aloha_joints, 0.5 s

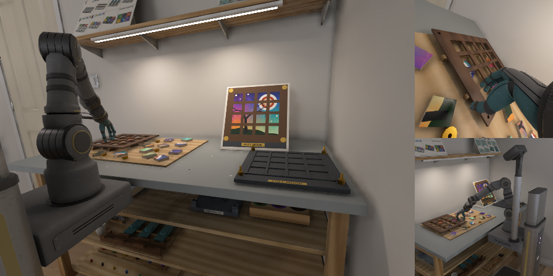R joints -10 7 29 119 -40 25 53, 425 244 75, 0 -1 -100, 96 27 0, 37, tips 13 14 105, 18 65 105, 4 63 105. Torso joints 436. Base. Camera -322 -577 273, 91 36 -22, 35 -93 -6
[-0.169, 0.123, 0.499, 2.074, -0.698, 0.441, 0.928, 0.46, 0.013, 0.014, 0.105, 0.018, 0.065, 0.105, 0.004, 0.063, 0.105, 0.436, 0.000, 0.000, 0.000]

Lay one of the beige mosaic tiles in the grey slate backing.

[0.429, 0.177, 0.965, 2.081, 0.330, 0.394, -0.729, 0.68, 0.013, 0.005, 0.105, 0.018, 0.073, 0.105, 0.004, 0.073, 0.105, 0.436, 0.000, 0.000, 0.000]
